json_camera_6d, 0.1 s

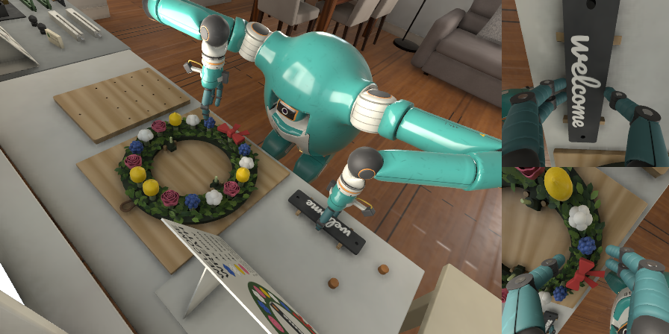R -126 -183 851, -16 66 74, 21 -71 68, 60, tips 0 -39 145, 12 38 146, -12 38 146. L 213 145 773, -16 66 74, -67 48 -57, 52, tips 0 35 146, 12 -34 147, -12 -34 147. Base. Camera 1413, 16 -66 -74
{"right": {"position": [-0.126, -0.183, 0.851], "rotation": [-0.965, -0.260, 0.022, 0.207, -0.708, 0.676], "gripper": 0.060, "thumb": [0.000, -0.039, 0.145], "index": [0.012, 0.038, 0.146], "middle": [-0.012, 0.038, 0.146]}, "left": {"position": [0.213, 0.145, 0.773], "rotation": [0.730, 0.581, -0.360, -0.665, 0.483, -0.569], "gripper": 0.052, "thumb": [0.000, 0.035, 0.146], "index": [0.012, -0.034, 0.147], "middle": [-0.012, -0.034, 0.147]}, "base": [0.000, 0.000, 0.000]}

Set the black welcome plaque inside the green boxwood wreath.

{"right": {"position": [-0.126, -0.183, 0.851], "rotation": [-0.965, -0.261, 0.022, 0.207, -0.708, 0.675], "gripper": 0.060, "thumb": [0.000, -0.039, 0.145], "index": [0.012, 0.038, 0.146], "middle": [-0.012, 0.039, 0.146]}, "left": {"position": [0.213, 0.145, 0.773], "rotation": [0.730, 0.581, -0.360, -0.665, 0.484, -0.569], "gripper": 0.035, "thumb": [0.000, 0.003, 0.134], "index": [0.012, -0.011, 0.140], "middle": [-0.012, -0.011, 0.140]}, "base": [0.000, 0.000, 0.000]}
